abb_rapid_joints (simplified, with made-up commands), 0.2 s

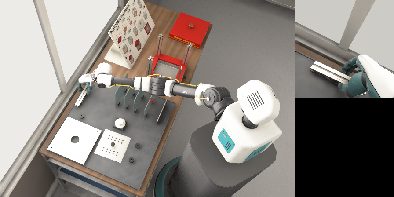R joints 31 50 46 43 -48 22, 479 -709 38, 20 17 -97, 64 -76 0, 20, tips 15 28 124, 24 63 126, 6 63 125, -10 40 63, -21 39 57. Torso joints 342. Base. Camera 705 253 1583, -30 -42 -86, -88 46 8
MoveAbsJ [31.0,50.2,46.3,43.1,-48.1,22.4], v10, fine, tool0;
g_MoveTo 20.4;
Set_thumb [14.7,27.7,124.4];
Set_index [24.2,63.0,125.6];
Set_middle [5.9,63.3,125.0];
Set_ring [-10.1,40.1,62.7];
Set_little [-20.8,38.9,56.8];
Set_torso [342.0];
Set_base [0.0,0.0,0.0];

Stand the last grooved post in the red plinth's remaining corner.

MoveAbsJ [28.8,52.3,51.6,43.6,-50.9,25.8], v150, fine, tool0;
g_MoveTo 5.7;
Set_thumb [17.2,53.5,115.7];
Set_index [22.2,50.1,121.5];
Set_middle [5.9,51.3,120.0];
Set_ring [-10.2,40.2,60.3];
Set_little [-20.2,39.8,54.5];
Set_base [0.2,0.0,0.0];
